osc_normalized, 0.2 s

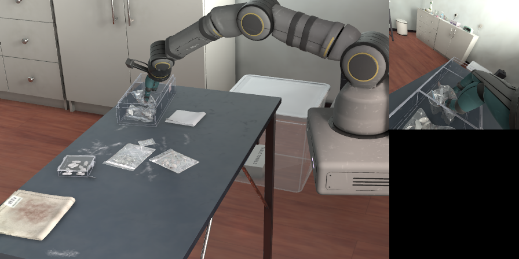R 616 -335 38, 37 -4 -93, -12 -99 0, 0, tips 11 27 104, 16 42 105, 5 38 53. Base. Camera 312 1308 754, 9 -89 -45, -100 -9 -3

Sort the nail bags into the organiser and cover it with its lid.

[0.000, 0.000, 0.000, 0.000, 0.000, 0.000, 0.76, -0.005, -0.075, 0.013, -0.019, 0.120, 0.020, 0.000, -0.010, 0.030, 0.000, 0.000, 0.000]
